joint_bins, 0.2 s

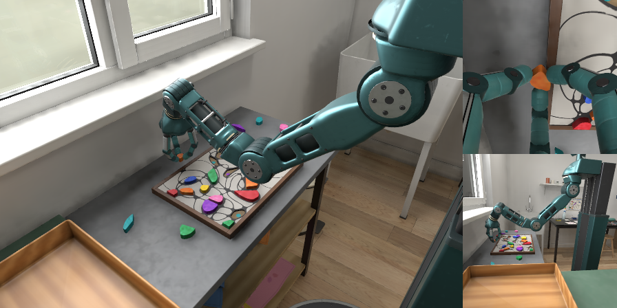R joints -4 39 83 -20 -87 -153, 622 -2 841, 0 0 -100, -87 48 0, 17, tips 0 -18 152, 15 8 152, -14 8 152. Torso joints 574. Base. Camera -17 576 1447, 49 -65 -58, -80 -60 -1

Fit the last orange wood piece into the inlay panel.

128 127 126 128 131 129 4 128 128 128 128 128 128 128 128 128 145 128 128 128
